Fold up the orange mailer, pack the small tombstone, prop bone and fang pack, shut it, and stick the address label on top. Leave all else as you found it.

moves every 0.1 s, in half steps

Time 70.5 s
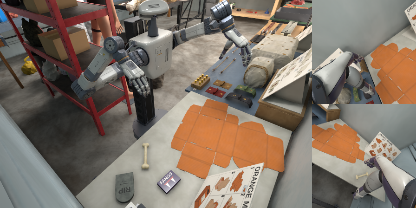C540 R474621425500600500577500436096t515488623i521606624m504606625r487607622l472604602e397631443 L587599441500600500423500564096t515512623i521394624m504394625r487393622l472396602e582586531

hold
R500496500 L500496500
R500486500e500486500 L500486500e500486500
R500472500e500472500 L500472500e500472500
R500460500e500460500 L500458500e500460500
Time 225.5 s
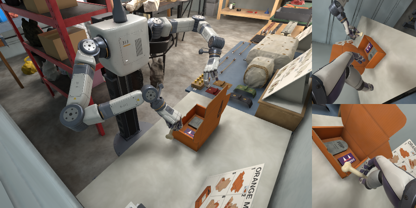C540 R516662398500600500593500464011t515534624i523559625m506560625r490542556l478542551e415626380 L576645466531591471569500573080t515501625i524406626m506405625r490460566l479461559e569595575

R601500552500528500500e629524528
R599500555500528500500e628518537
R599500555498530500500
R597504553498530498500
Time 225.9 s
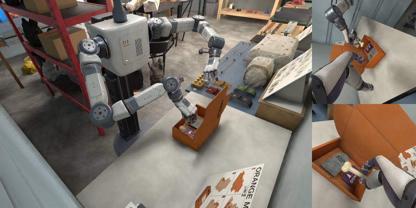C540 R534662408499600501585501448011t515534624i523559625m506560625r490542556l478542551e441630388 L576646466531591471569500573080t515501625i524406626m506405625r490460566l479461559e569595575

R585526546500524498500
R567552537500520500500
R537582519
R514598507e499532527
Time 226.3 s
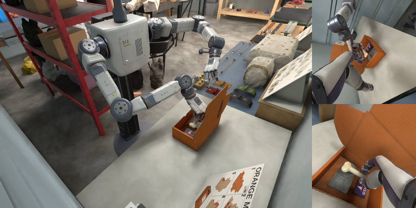C540 R550670417499600500575501434011t515534624i523559625m506560625r490542556l478542551e456634399 L576645466531591471569500573080t515501625i524406626m506405625r490460566l479461559e569595576

R500592500500500498500e484528513
R498566498t501512497i499493498m500494498r500501500
R498534498t500504499i500498499m500498499
Rt500499500i500501500m500501500r500499500
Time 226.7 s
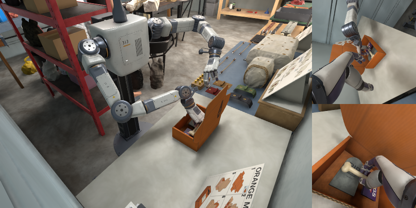C540 R550685417500600500575500434012t515533624i523560625m506560625r490543556l478542551e454638402 L576645466531591471569500573080t515501625i524406626m506405625r490460566l479461559e569595575

Rt500497500i500503500m500503500r500499500
R498500500t500496500i500505500m500505500
hold
Ri500503500r500499502l500499501
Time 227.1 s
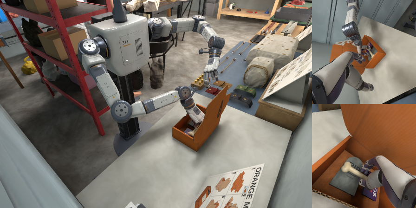C540 R550685417500600500575500434021t515529624i523564625m506565625r490542556l478542551e454638401 L576645466531591471569500573080t515501625i524406626m506405625r490460566l479461559e569595576

Rt500499500i500502500r500499506l501498505
Rm500501500r500499505l501499504
Rl501499505
Rr500500502l501499504
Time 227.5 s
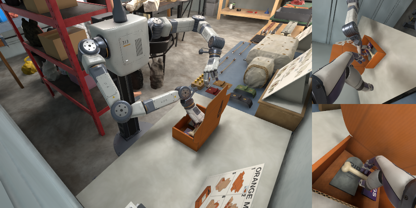C540 R550685417500600500575500434023t515528624i523566625m506566625r490541561l478540555e454638401 L576645466531591471569500573080t515501625i524406626m506405625r490460566l479461559e569595576

Rt500499500r500500502
Rr500500502l500500502
Rr500500502
R502476500r500500502l500500501 L499502496499492504500t500489500i500511500m500512500
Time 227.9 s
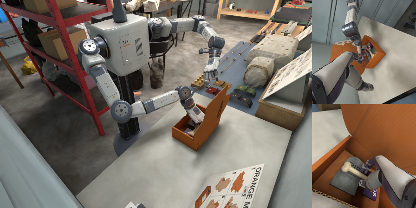C540 R550685417500600500575500434024t514527624i523566625m506566625r490540564l478539559e454638401 L576645466531591471568500573080t515501625i524406626m506406625r490460566l479461559e569595576

R502434500r500500502 L496506491499480513500
R502396500 L495510485500472520500t500497500i500499500m500501500
R500386500e520456477 L494512483501468522500t501492500i499503500m500503500r500500499l500500499
R487406486505500497500t501497500i500503500m500503500e496464470 L494512483499468523500t500497500i500503500r499500500l500501500
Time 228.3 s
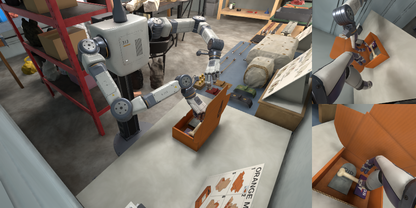C540 R550665417501600500575500434024t514527624i523566625m506566625r490540566l479539559e456633398 L575648463523594476552508585061t515490625i523414626m506414625r490460566l479461559e569596574

R464444463514500489500 L492512483499468523500t501492500i500505500m500506500r500500499l500500499
R443476442523500481500t500495500i500505500m500505500 L492510483498468521500t500501500m500501501r500500501l500500501
R435488434526500476500 L490510484500466520500m500499500
R436488436528500476500t500495500i500505500m500505500 L492510483500466520500m500499500
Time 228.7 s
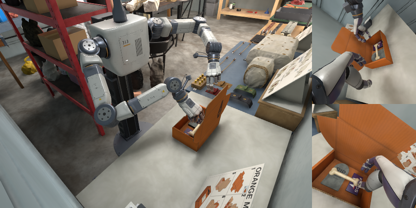C540 R540659406514598515575500434034t515522624i523572625m506572625r490540566l479539559e441633390 L573650460514597480530515594057t515489625i524417626m506417625r490460566l478461560e570597573

R438490437526500478500 L495512485499466523500
R440488437526500478500t500494500i500505500m500505500e387498477 L495512485499468523500
R440490437526500478500t500496500e388492481 L495512487499468523500
R438490437526500476500t500495500i500505500m500505500 L493512485499468523500e504502491
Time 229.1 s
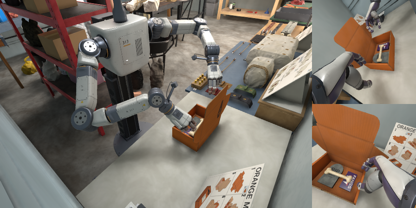C540 R529657394528590533575500434045t515517624i523577625m506577625r490540566l479539559e418633385 L572652457503598481505519598058t515489625i524417626m506417625r490460567l478461560e571599571

R438490437526500476500 L493512485499468523500
R438488439526500476500t500495500i500505500m500504500 L493510485499468523500
R438488437526500478500i500503500m500503500 L495512485501466522500
R442490439526500478500t500494500i500505500m500505500 L495512485501466522500
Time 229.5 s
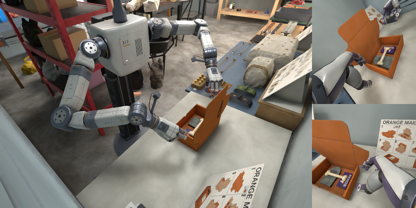C540 R517654382541578548575500434055t515512624i524582625m506582625r490540566l479539559e399630385 L570655454492598479480519596058t515489625i524417626m506417625r490460567l478461560e571601569

R448492439526500476500 L493512487498468521500
R475500438522500479500 L493512487498468521500
R513508436516500487500 L493514487499466523500
R552516444509500494500 L495514485501466522500
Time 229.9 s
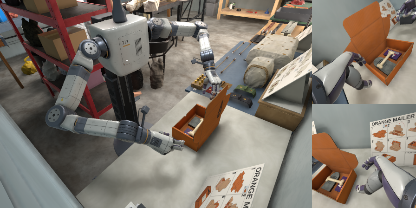C540 R513653372550566557575500434062t515508624i524585625m506585625r490540566l479539559e393630386 L568656451483596476459515590058t515489625i524417626m506417625r490460567l478461560e572604567

R578520461504500497500 L495514485501466522500
R579518498 L493514485499468523500
R565510537 L491512488499468523500
R539502549 L492512489499468523500
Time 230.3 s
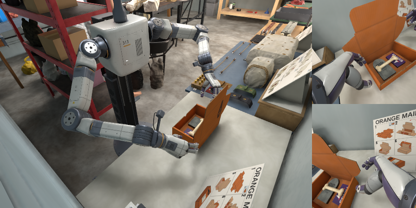C540 R529657372550564558576500435062t515508624i524585625m506585625r490540566l479539559e407634386 L567660448473592470435506576058t515489625i524417626m506417625r490460567l478461560e572608564

R516498529 L492512489499468523500
R504500509 L491518488500468520500
L491524486500472518500
L491532488499480515500
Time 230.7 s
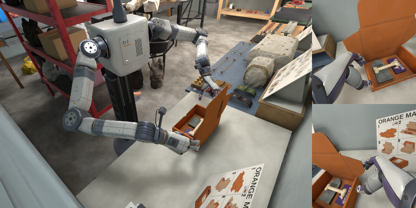C540 R530656374550564558575500434062t515508624i524585625m506585625r490540566l479539559e408635386 L565662445468588464422498563058t515489625i524417626m506417625r490460567l478461560e571613561

L492548489499490506500
R488500511 L494552493500496502500
R466502532e455492501 L498550498e496516493
R453506549500508500500e436494507 L500532502
